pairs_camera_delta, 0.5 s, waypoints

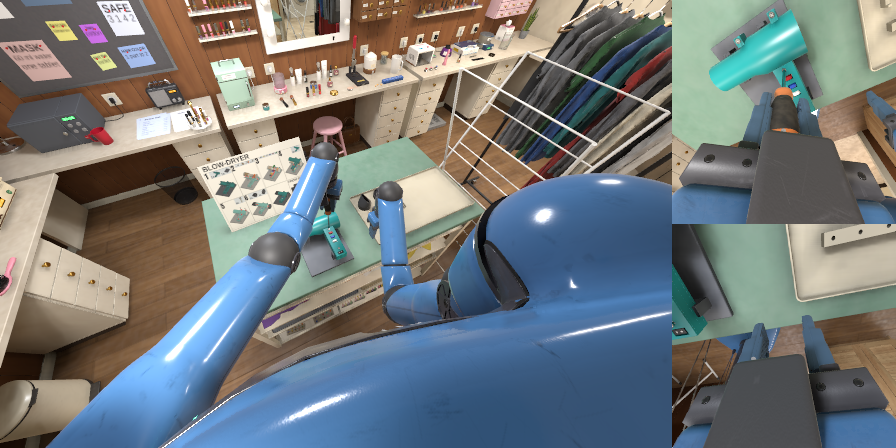R 163 31 868, 0 56 83, 91 -35 23, 42. L -29 -64 808, 1 56 83, 97 20 -14, 30. Base. Camera 860, 0 -56 -83

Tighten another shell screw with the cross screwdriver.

R: position x=+0 y=+0 z=+0 | L: position x=-1 y=+3 z=+5 rotation rx=-0.1 ry=-11.1 rz=-16.5 grip=-30 | base forward=+0 left=+0 turn_left=+0.0
